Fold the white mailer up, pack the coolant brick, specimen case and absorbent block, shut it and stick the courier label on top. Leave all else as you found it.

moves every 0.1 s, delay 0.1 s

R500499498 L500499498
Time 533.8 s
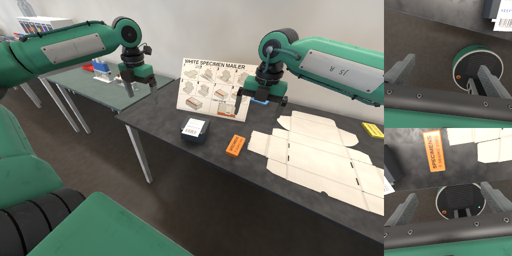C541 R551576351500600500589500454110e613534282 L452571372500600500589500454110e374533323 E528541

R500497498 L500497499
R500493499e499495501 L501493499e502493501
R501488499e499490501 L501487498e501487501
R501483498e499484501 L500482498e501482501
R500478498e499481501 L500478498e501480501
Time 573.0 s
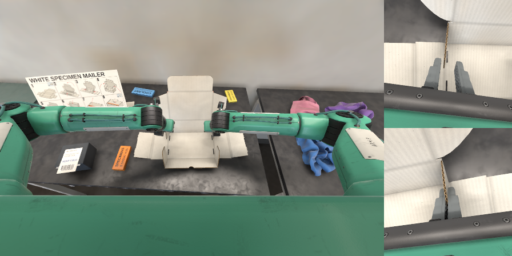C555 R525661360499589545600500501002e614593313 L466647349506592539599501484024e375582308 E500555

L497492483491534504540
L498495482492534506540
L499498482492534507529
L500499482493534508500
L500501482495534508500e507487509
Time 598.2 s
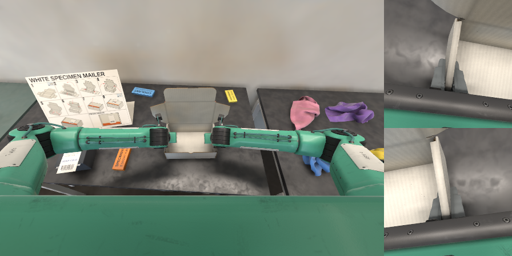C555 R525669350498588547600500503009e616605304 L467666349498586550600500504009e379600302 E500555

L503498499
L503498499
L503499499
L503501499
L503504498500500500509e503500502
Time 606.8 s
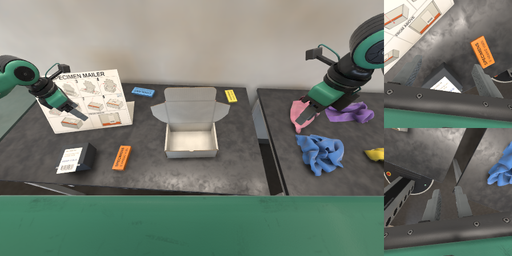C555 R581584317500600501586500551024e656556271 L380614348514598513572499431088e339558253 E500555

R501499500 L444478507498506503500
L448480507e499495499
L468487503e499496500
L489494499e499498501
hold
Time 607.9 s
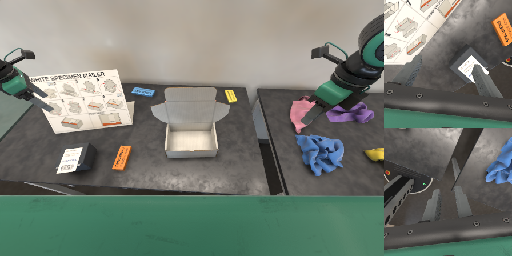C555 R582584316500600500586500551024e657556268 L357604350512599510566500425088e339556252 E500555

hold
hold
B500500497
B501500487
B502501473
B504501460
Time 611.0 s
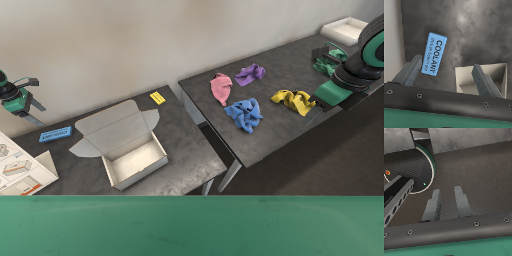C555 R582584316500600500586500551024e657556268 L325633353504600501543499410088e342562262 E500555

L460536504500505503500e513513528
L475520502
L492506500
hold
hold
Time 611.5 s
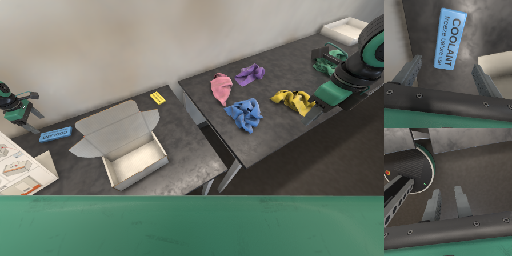C555 R582584316500600500586500551024e658556268 L309648355500600500535500406088e346568272 E500555

hold
hold
L501498500
L502497500
hold
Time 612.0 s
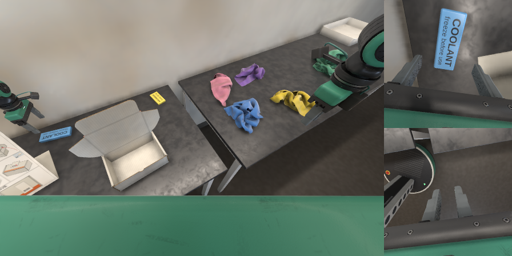C555 R582584316500600500586500551024e657556268 L309648355500600500535500406088e346568272 E500555

hold
hold
L503520500
L506541501
L506549502
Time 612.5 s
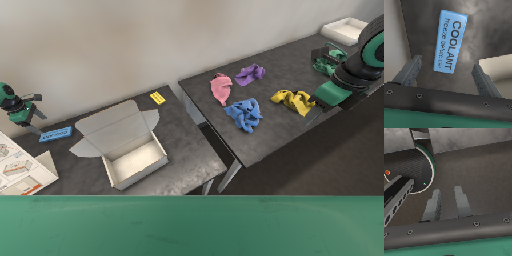C555 R582584316500600500586500551024e657556268 L310654356500600500535500406088e346569274 E500555

L503545501
L502532499
L501516498500500500496
L500510496
L499505499500501500496
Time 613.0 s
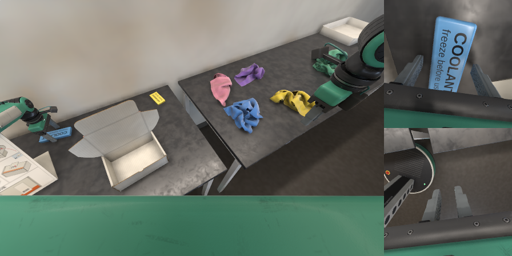C555 R582584316500600500586500551024e657556268 L311671356500600500535500406084e351580281 E500555

L499504499
L500503499499500500496
hold
L501501500500500500496
hold
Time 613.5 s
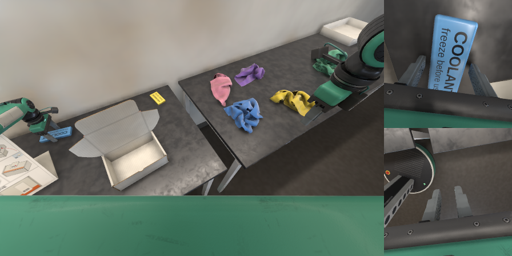C555 R582584316500600500586500551024e657556268 L311672356500600500535500406071e352581282 E500555

L501501499500500500496
hold
L501500499500500500496
hold
L500499499500500499496
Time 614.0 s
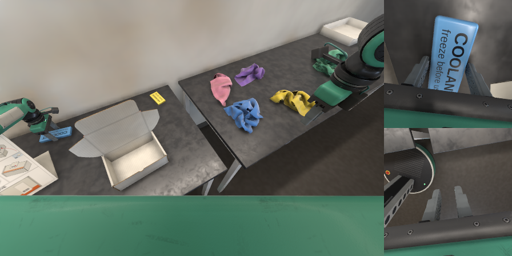C555 R582584316500600500586500551024e657556268 L311673356499600500535500406063e352581281 E500555

hold
L501500499499500500496
L501500499
L501500499500500500496
hold
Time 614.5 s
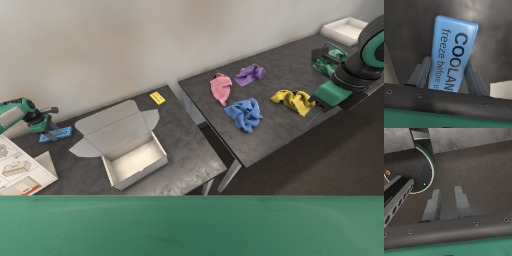C555 R582584316500600500586500551024e657556268 L311673356500600500535500406058e353581282 E500555

hold
hold
L501493499
L501484499
L500468499e490481493
L504457499
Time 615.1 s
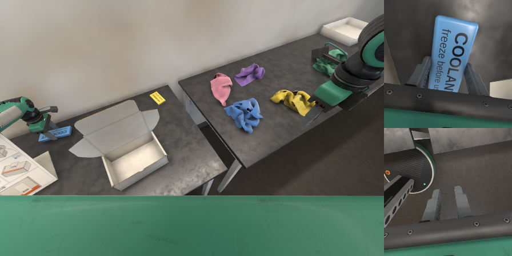C555 R582584316500600500586500551024e657556268 L312670356500600499535499406058e352579279 E500555

L521459497500502500500
L540466497500503500500
L548471497500503499500
L549472498500504499500
L550472498500504499500
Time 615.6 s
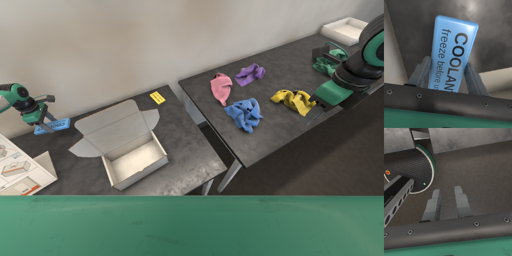C555 R582583316500600500586500551024e657556268 L325651356499600500532500405058e344567269 E500555

L550472497500504499500e496489492
L549472497500505499500e498490497
L549472497500505500500e500494501
L549472498500504500500e501495504
L549472497500504499500e501494505
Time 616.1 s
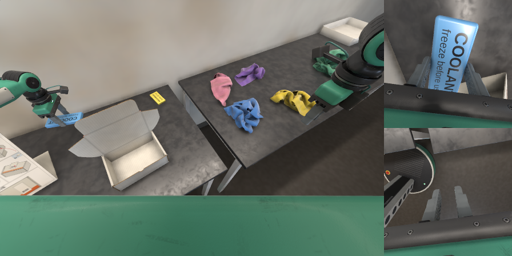C555 R582584316500600500586500551024e657556268 L351637355499600500523500403058e342562263 E500555

L549472497
L545473498
L528483498
hold
L501499499
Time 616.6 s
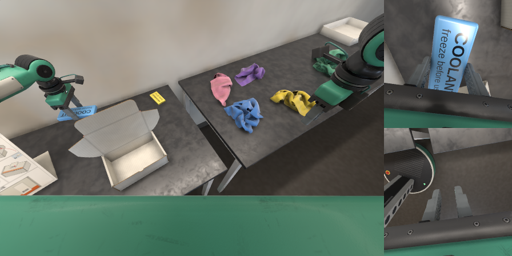C555 R582584316500600500586500551024e657556268 L373623354500600500520500402058e342560266 E500555

hold
hold
hold
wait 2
L500499498
hold
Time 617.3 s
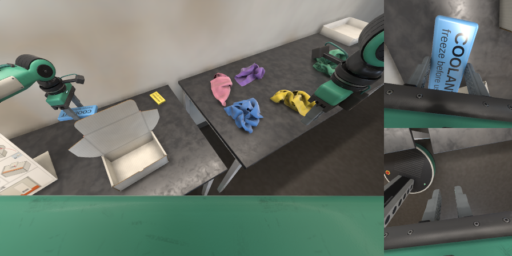C555 R582584316500600500586500551024e657556268 L374623354500600500520500402058e342560266 E500555

hold
hold
B500499502
B499497511
B499494524
B499490536
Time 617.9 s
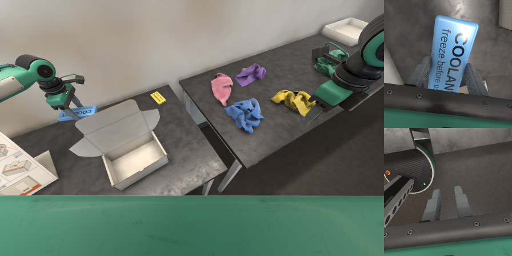C555 R582584316500600500586500551024e657556268 L374624354500600500520500402058e343560266 E500555

B498487547
B497484556
B497482564
B498481570
B498480574
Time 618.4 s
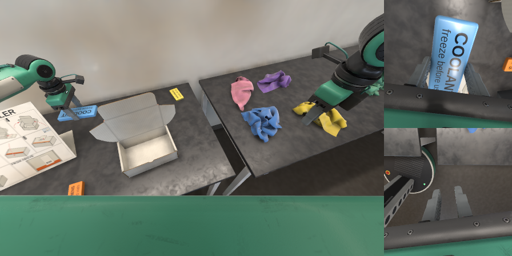C555 R582584316500600500586500551024e657556268 L374624354500600500520500402058e343560266 E500555

L500499500 B497479576
B497479576
B497480574
B498481570
B498483563
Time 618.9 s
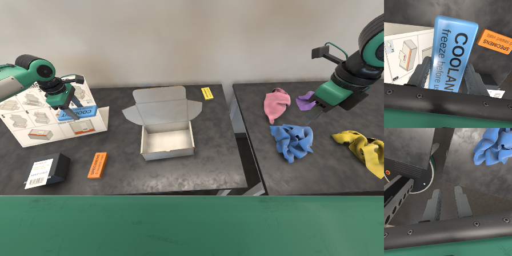C555 R582584316500600500586500551024e657556268 L374624354500600500520500402058e342560266 E500555

B498485555
B498487546
B498491534
B499494522
hold
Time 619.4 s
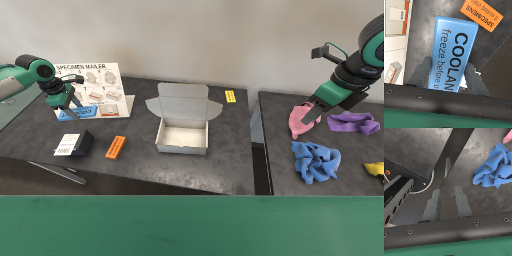C555 R582584316500600500586500551024e657556269 L374623354500600500520500402058e342560265 E500555

hold
hold
hold
hold
hold
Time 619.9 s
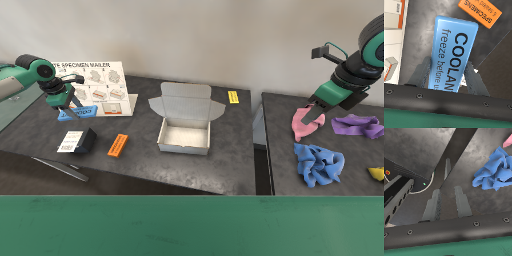C555 R582584316500600500586500551024e657556268 L374624354500600500520500402058e343560266 E500555

hold
hold
L525504492500501500500
L550509484500503500500
L560511480500504500500
